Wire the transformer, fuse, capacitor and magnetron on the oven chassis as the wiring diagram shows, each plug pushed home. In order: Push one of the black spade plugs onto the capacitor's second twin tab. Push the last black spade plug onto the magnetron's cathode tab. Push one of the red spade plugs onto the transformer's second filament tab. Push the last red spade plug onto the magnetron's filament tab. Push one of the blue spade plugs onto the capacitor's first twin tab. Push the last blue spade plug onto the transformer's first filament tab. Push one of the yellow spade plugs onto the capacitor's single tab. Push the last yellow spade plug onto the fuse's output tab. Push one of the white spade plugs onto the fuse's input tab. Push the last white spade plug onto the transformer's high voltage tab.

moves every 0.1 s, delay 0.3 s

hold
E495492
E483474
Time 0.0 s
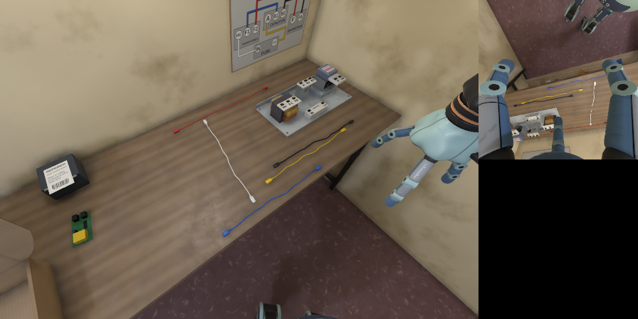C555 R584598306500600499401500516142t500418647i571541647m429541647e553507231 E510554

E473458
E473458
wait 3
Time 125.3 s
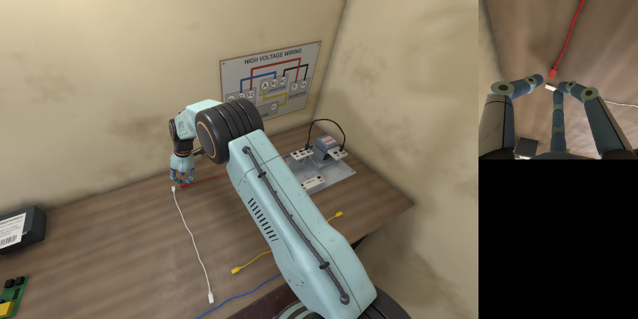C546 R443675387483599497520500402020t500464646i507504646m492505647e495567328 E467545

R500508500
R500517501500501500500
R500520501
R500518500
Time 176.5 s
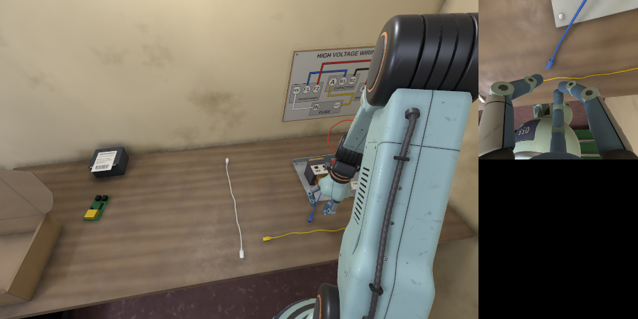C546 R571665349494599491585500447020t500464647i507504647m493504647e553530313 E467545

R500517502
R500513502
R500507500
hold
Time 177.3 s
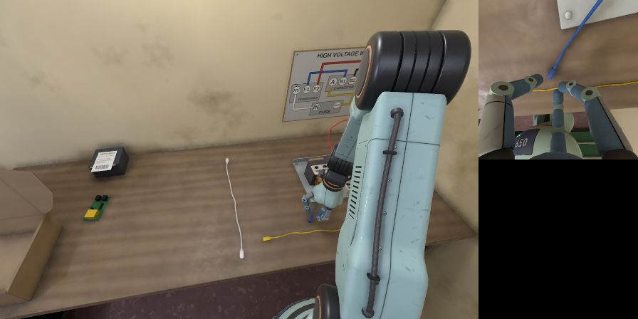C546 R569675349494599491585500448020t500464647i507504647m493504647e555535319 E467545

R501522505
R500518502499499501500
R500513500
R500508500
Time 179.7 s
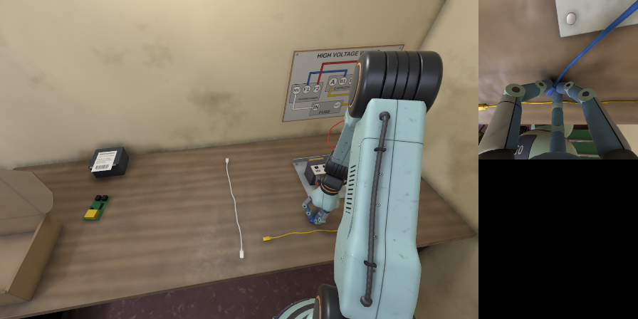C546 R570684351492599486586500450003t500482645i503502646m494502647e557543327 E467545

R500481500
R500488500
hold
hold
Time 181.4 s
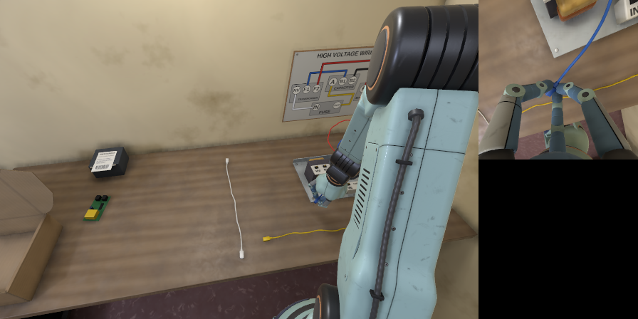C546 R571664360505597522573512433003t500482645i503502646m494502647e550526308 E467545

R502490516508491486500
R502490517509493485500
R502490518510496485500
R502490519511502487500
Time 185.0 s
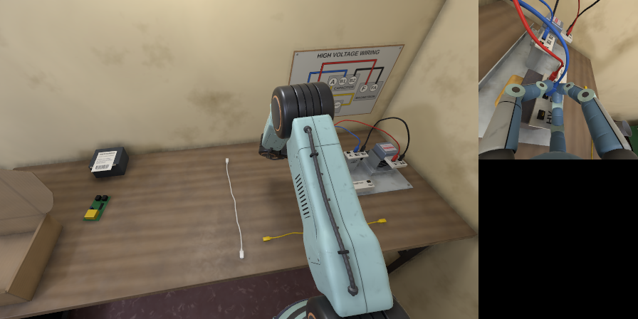C546 R585657395592538504507493400003t500483645i503502646m494502647e530563340 E467545

R497504500t500534475i459476448m544477445
hold
hold
hold
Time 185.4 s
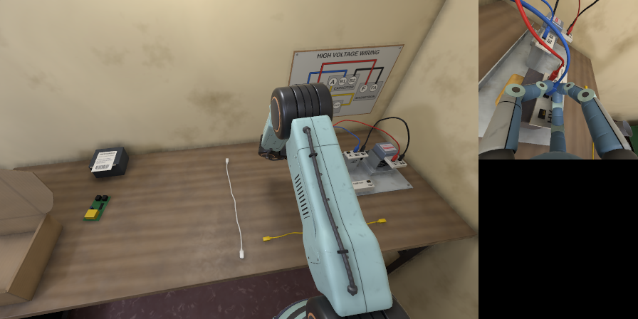C546 R584657395592538504507494400002t500483644i503502646m494502647e529564341 E467545

R499504500
hold
R500505500
R500507500
R500508500
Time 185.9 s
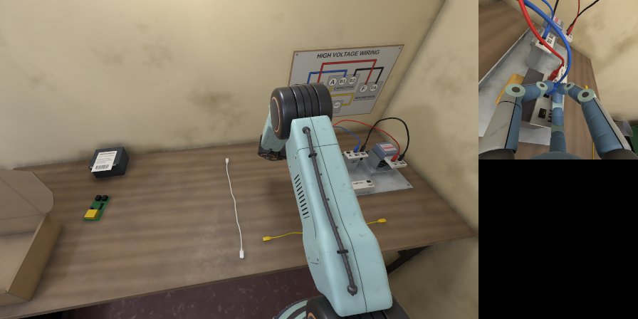C546 R584657395592538504507494400002t500483644i503502646m494502647e529564341 E467545

R500509500
R500509500
R501509500i459476447
hold
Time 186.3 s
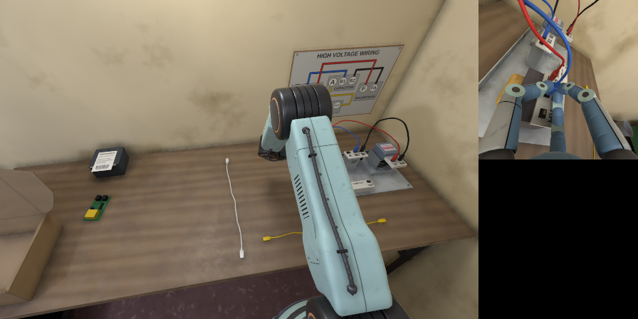C546 R584658396593538504507494400002t500484644i503502646m495502647e529565342 E467545

hold
R500509500
R499509500
R500510499
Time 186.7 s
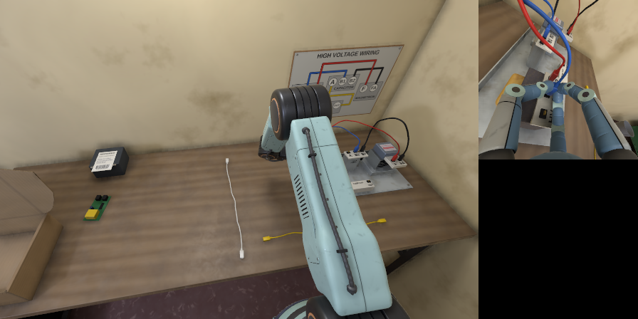C546 R584658396593538504507494400002t500484644i504503646m495502647e530565342 E467545

hold
R501511499
R501511499498500502500
hold
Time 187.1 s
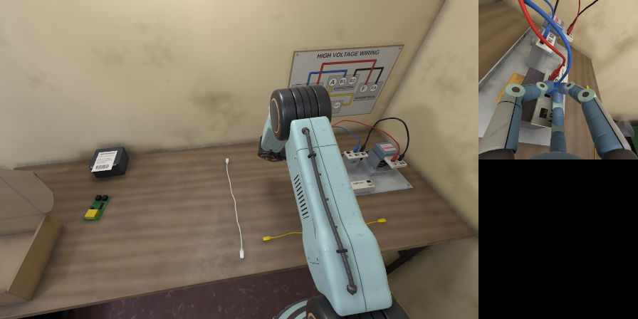C546 R584658396593537504507495400002t500484644i504503646m495502647e529565342 E467545

hold
R500511500498502501500
R499511500498504501500
R500510500498504501500
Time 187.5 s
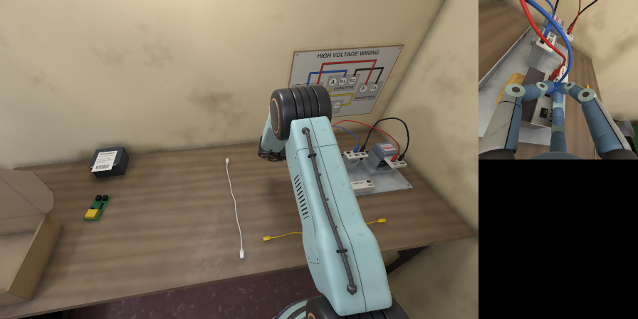C546 R584658396592538504507495400002t500484644i504503646m495502647e529565342 E467545

R501509499499504502500
R501509499
R502510499498501501500
hold
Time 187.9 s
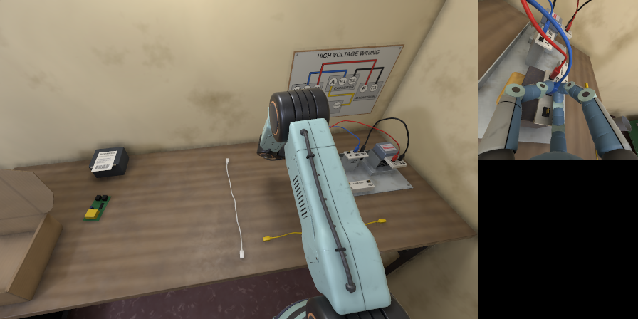C546 R584659396592538499501495400002t500484643i504503646m496503647e529567343 E467545

hold
hold
R502510498
R503510498
R503511498
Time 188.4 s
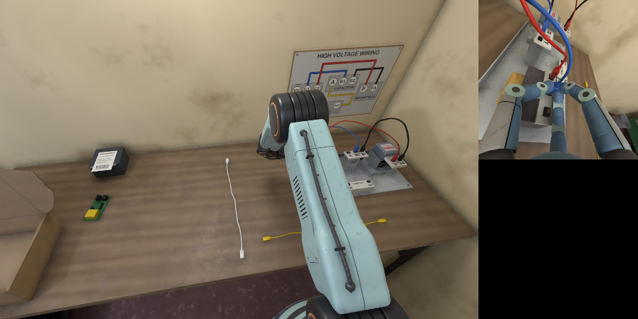C546 R584660396593538498501494400002t500484643i505503646m496503647e530568343 E467545

hold
R503512497
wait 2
R502508498
R502504499499500501500
R501501499
R500499499500500500500
R500499499
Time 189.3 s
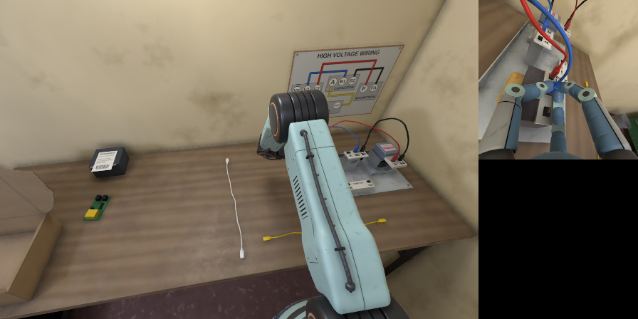C546 R584660396593538499501494400002t500484643i505502646m496502647e529568343 E467545

hold
hold
Rt500501496i483490487m517490486
Rt500480499i503502501m498502500
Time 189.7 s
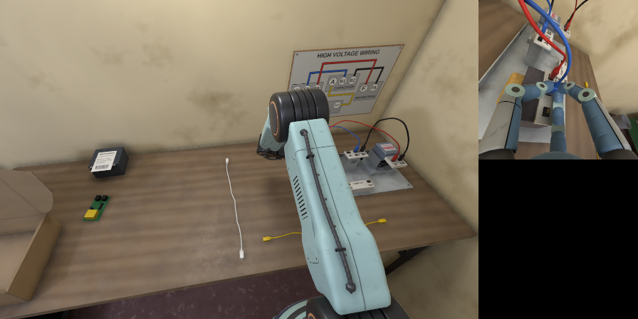C546 R583659395593538499501495400002t500484643i504502646m495502647e529567342 E467545

Rt500482497
Rt500479498
Rt500492502
Rt500500504
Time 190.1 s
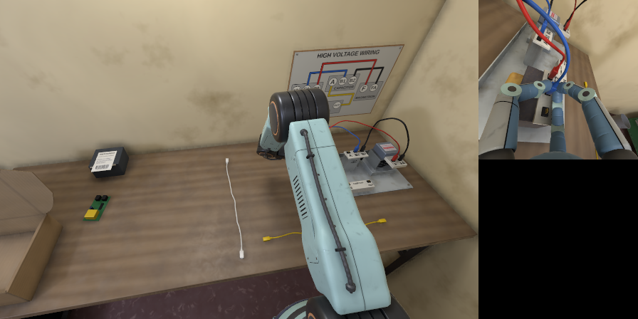C546 R584659395593538499501494400012t500473642i506502646m493502647e529567342 E467545

R500500500t500505504
Rt500504503
hold
hold
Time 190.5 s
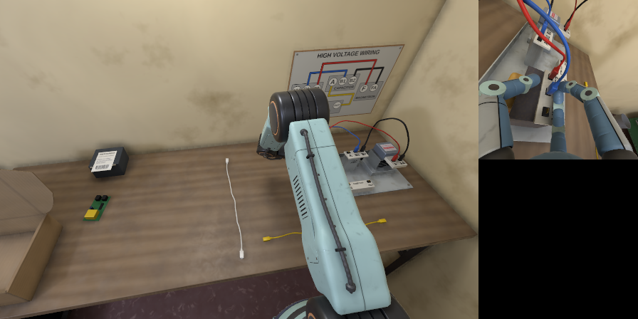C546 R583659395593538499501495400021t500462644i507504647m493505647e529567342 E467545

hold
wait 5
R489494498
R476487497
R463482498
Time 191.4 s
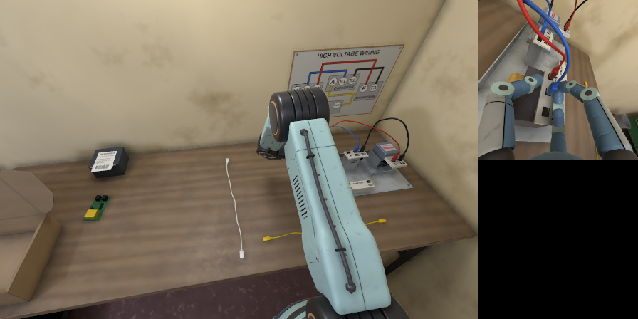C546 R583659395593538499501495400019t500465646i507504647m493505647e529567342 E467545

R455478500
R453476501
R456478500499500500500
R471484497496494499500
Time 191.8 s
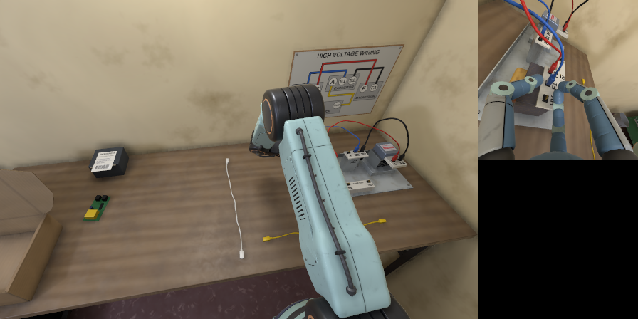C546 R571653394593538499501495400019t500465646i507504647m493505647e522563338 E467545

R488490493492489497500
R501496492489487496500
R507501492488486496500
R510503493488486497500
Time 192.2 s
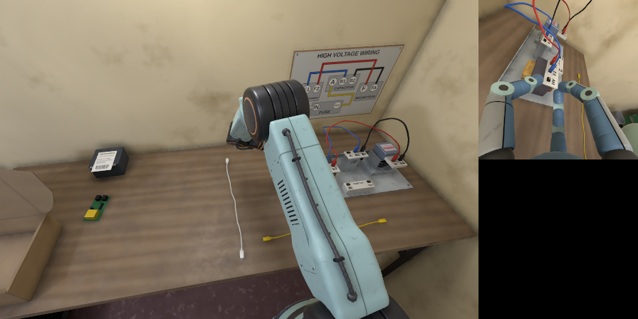C546 R556644394593537503507490401019t500465646i508504647m493505647e515558333 E467545

R510503493488486497500
R511503493488486497500
R511504493488486497500
R511503493488487497500
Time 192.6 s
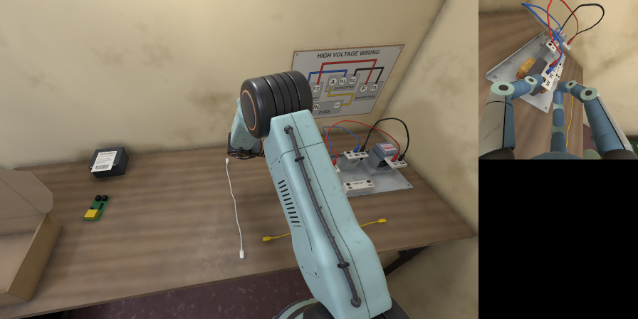C546 R559644391593534517527472408019t500465646i508504647m493505647e516553331 E467545

R511503493487487498500
R512503493487487498500
R512503492487487498500
R512503493487487498500
